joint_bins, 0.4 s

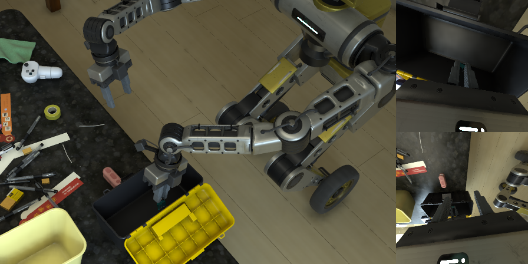R joints 74 30 -55 61 81 -103 102, 559 -213 237, -7 27 -96, -97 -26 0, 55. L joints 74 -2 -88 41 66 -75 -38, 593 30 85, 20 9 -98, -98 -8 -20, 12. Torso joints 106. Camera 1110 669 1435, -43 -44 -79, -78 62 8

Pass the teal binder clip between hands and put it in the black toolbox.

128 128 128 128 128 128 128 128 115 114 128 97 124 145 116 1 128
